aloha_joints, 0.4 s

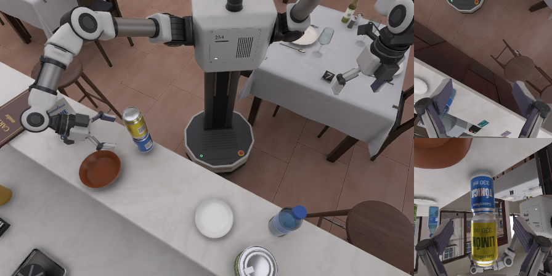R joints 139 44 64 14 -98 -121, 533 -449 125, -10 81 -58, -99 -12 0, 96. L joints 156 0 63 0 -93 0, 564 247 313, 0 0 -100, 0 100 0, 96. Torso joints 761. Camera 964 -186 818, -49 5 -87, 8 100 1
[2.728, 0.001, 1.097, -0.001, -1.630, -0.001, 1.00, 2.433, 0.767, 1.115, 0.240, -1.705, -2.117, 1.00, 0.761]

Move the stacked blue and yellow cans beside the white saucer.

[2.728, 0.001, 1.096, -0.001, -1.630, -0.001, 1.00, 2.465, 0.754, 1.327, 0.244, -1.516, -2.138, 1.00, 0.761]
